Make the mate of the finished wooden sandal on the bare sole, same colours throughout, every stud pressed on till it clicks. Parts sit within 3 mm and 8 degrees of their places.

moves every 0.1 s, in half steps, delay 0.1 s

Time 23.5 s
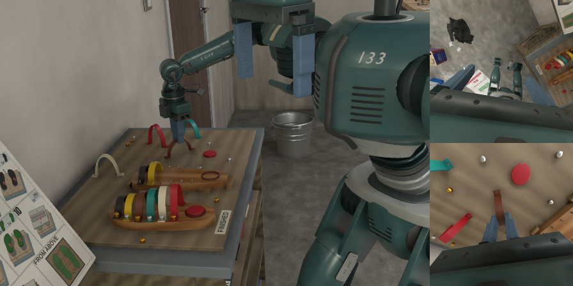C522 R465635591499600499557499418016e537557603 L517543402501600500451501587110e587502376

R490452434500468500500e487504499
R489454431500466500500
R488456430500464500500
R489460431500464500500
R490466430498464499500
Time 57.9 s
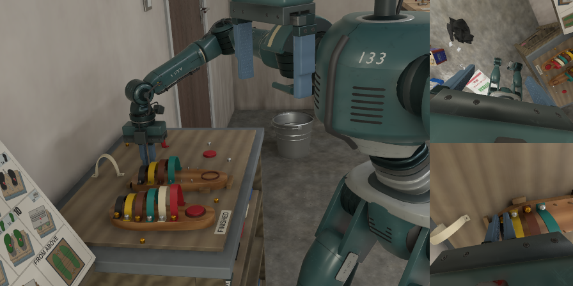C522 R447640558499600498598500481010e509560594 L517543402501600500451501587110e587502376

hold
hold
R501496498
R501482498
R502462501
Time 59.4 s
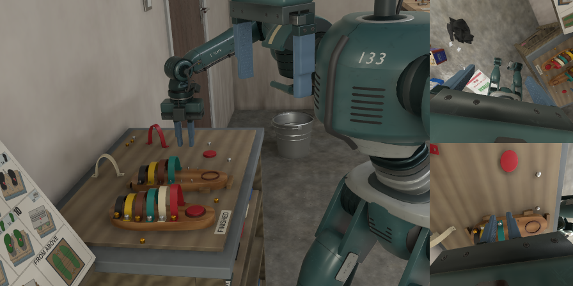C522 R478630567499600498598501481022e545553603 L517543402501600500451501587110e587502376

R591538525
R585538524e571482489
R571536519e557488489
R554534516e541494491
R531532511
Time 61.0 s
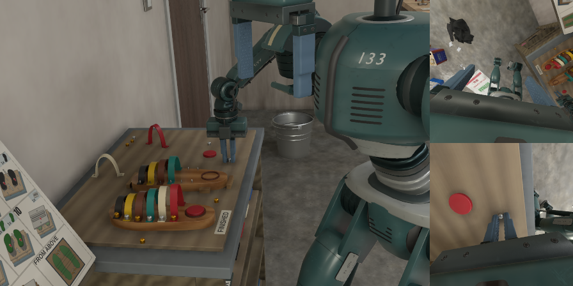C522 R503647574499600498598501481011e561550601 L517543402501600500451501587110e587502377

hold
hold
R495492497
R489480488
R476466475
R460452458e474506507
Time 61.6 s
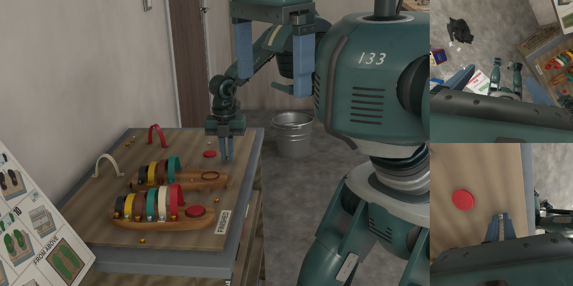C522 R500643571499600498598501481010e559550601 L517543402501600500451501587110e587502377

R448444448e459518509
R442444442
R440446438
R438448434
R436454433
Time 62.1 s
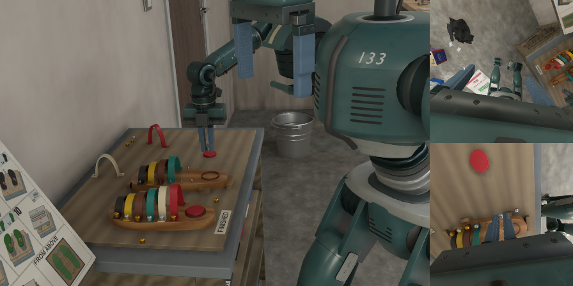C522 R487630558499600498598500481010e547553603 L517543402501600500451501587110e587502376

R436462433e402524489
R433472431
R432488432
R440512438
R453536451
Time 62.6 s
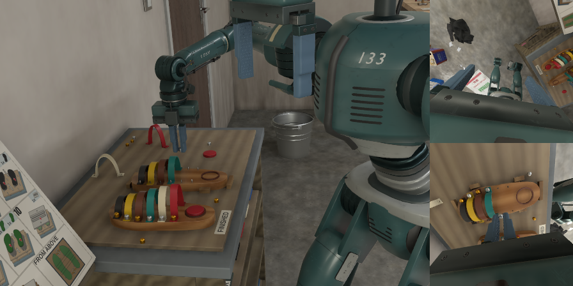C522 R470622539500600498598500481010e521558599 L517543402501600500451501587110e587502377

R468554468
R481560481
R494552491
R499536497
R500518500
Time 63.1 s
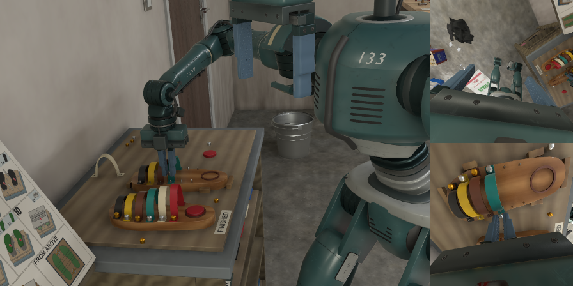C522 R464636533500600498598500481010e507560593 L517543402501600500451501587110e587502376

R500508500500498500500
R500502500
hold
hold
R500504500
R500508500
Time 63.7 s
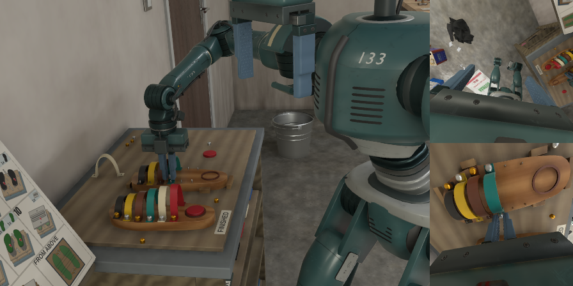C522 R464638533500600498598500482010e506561593 L517543402501600500451501587110e587502376

R501510498
R500508500
R500506500
R500508500
R500516500
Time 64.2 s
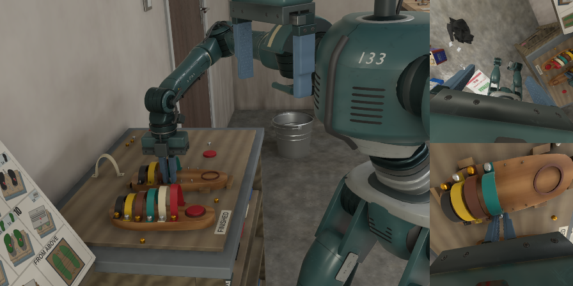C522 R464639533500600498598500482010e506561592 L517543402501600500451501587110e587502376

R500522500
R500518500
hold
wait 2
R500512500
R500506500
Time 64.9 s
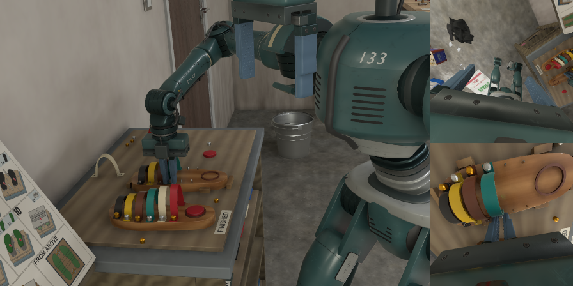C522 R464641533500600499598500482010e505561592 L518543402501600500451501587110e587502376

R500504500
R500502500500500500510
R500502500500500500504
R499498497
R499482494
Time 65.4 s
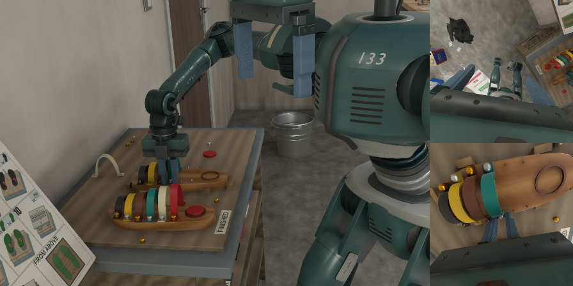C522 R464641533500600499598500482014e505561592 L517543402501600500451501587110e587502376

R497464486499496502500
R494446465499490502500
R489436443499486502508
R484440421500480504500
R484450411500478504500
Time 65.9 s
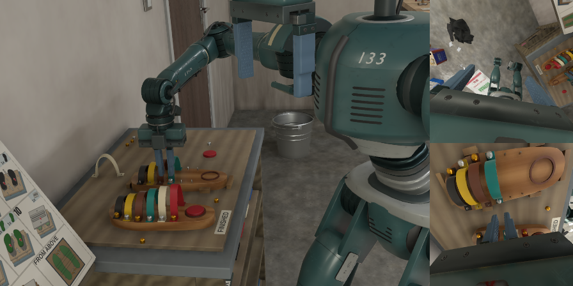C522 R462628524498600498599501490020e499562588 L517543402501600500451501587110e587502377

R483460404500476504500e431502441 Le500500500
R481468400500474504500
R481480397500474504500
R482492398500474504500
R481508400498474506500
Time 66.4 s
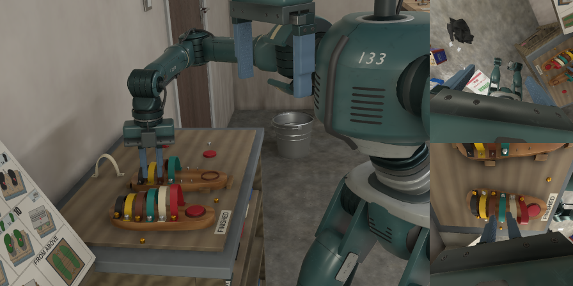C522 R458620498495600497599506513022e481563570 L517543402501600500451501587110e587502377

R482526403498474506500
R486552418500478504500
R489570436500482504500
R492572461
R496566481499494502500e494518477
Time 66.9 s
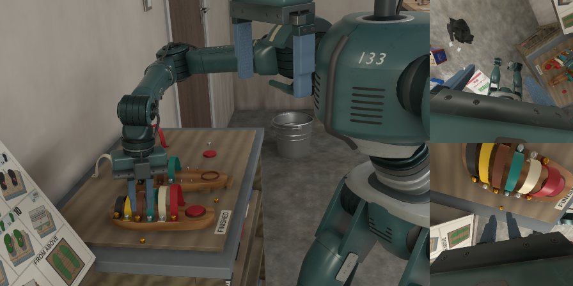C522 R454631476491600496594510532022e473569552 L517543402501600500451501587110e587502377

R499548494e498510489
R499530497e500512496
R500514500e501508498
hold
hold
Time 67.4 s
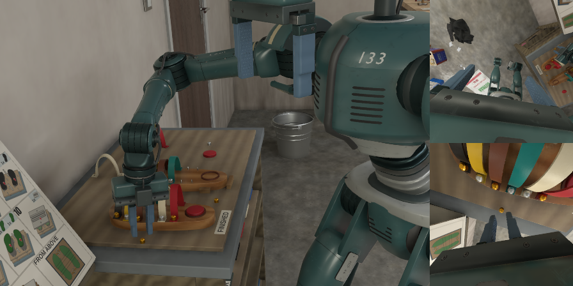C522 R454640474491599495594510534022e472571550 L517543402501600500451501587110e587502376

hold
R499510502
R499518502
R501522503
R500520500
R500516500
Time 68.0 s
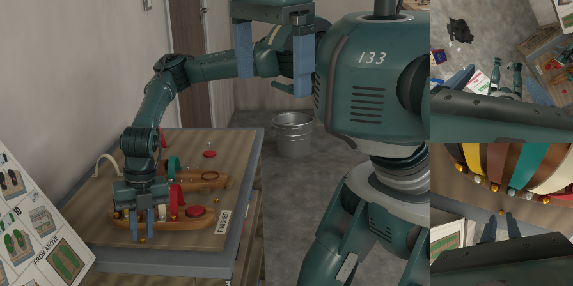C522 R454643475491599495594510534022e473572550 L517543402501600500451501587110e587502376

R500512500
hold
R500502500
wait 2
R500500500500500500478
hold
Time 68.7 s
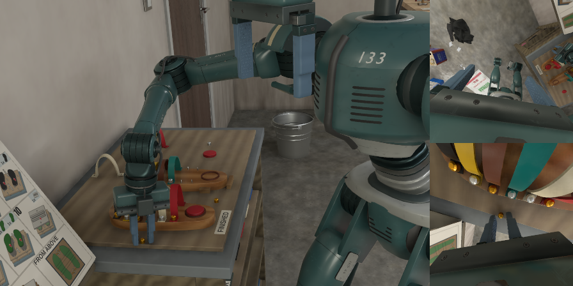C522 R454646475491599495594510534022e473573550 L517543402501600500451501587110e587502376

hold
hold
hold
hold
R500492500
R500474500
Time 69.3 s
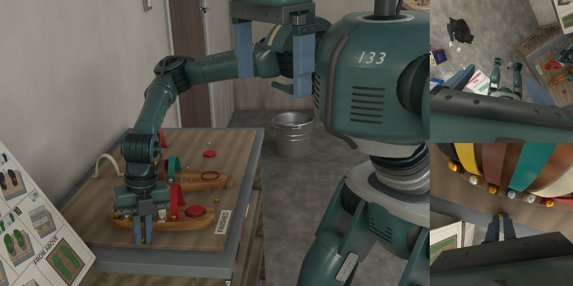C522 R454646475491599495594510534010e473573550 L517543402501600500451501587110e587502376

R500450504500502500500
R500428514500504500500
R502418527501508498500
R502420544499512497500
R504434564500516496500
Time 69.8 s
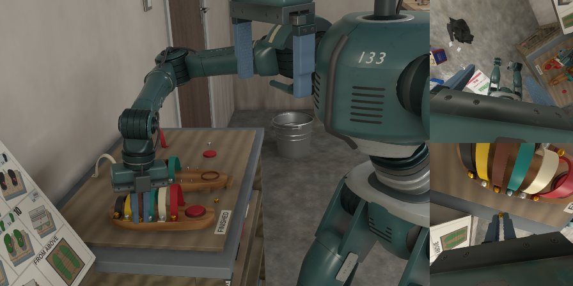C522 R454632478491599495595510531010e473568554 L517543402501600500451501587110e587502376

R505456584500522496500
R506480594500524496500
R507500597500524493500
R507514600502526494500
R507524597500524496500
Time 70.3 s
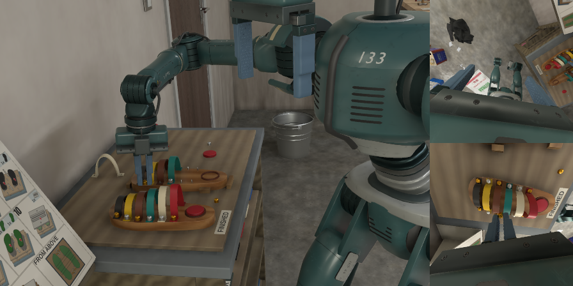C522 R455622502495600496599505510010e487563576 L517543402501600500451501587110e587502376

R506532594500524496500
R505538591502524494500
R506540587503522495500
R505538574502518497500
R504534557501514498500
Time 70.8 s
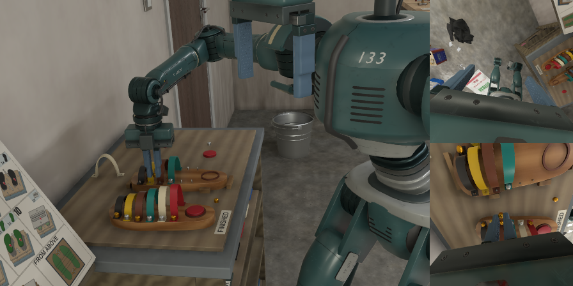C522 R456630524499600498600501490010e498562587 L517543402501600500451501587110e587502376

R502528537501510498500
R501518520
R500508507500502500500
hold
hold
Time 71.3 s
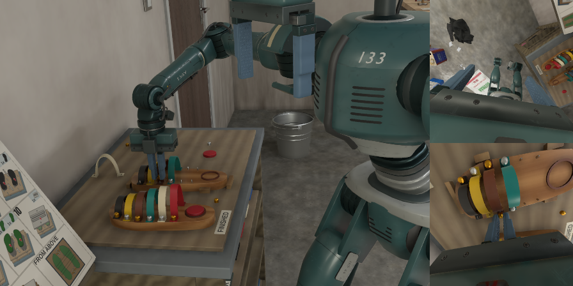C522 R457637533500600498598500482010e503561591 L517543402501600500451501587110e587502376

R501504498
R499508497
R498508499
R500506500
R500508500
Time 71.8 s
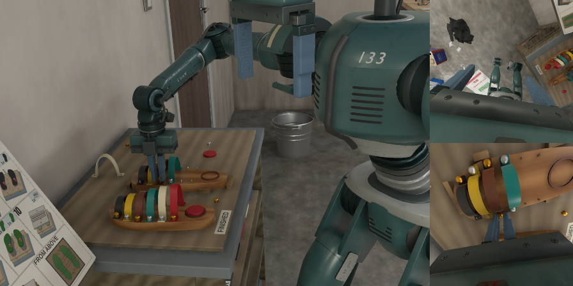C522 R457638533500600498598500482010e503561590 L517543402501600500451501587110e587502376

R500510500
R500516500
R500520500
R500520500
hold
